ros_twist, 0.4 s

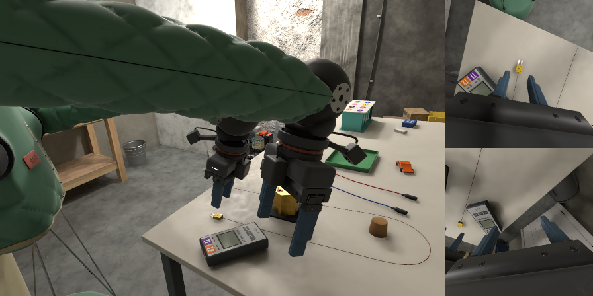R 658 -629 119, -26 -1 -97, 1 -100 0, 87. L 628 -419 63, -17 20 -96, 75 67 0, 36. Camera 484 -930 389, 27 89 -36, 94 -32 -8

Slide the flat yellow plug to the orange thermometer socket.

right_twist: {linear: {x: 0.000, y: 0.000, z: 0.000}, angular: {x: 0.00, y: 0.00, z: 0.00}}
right_gripper: {position: 0.087}
left_twist: {linear: {x: -0.015, y: 0.017, z: -0.083}, angular: {x: 0.01, y: -0.02, z: 0.04}}
left_gripper: {position: 0.036}
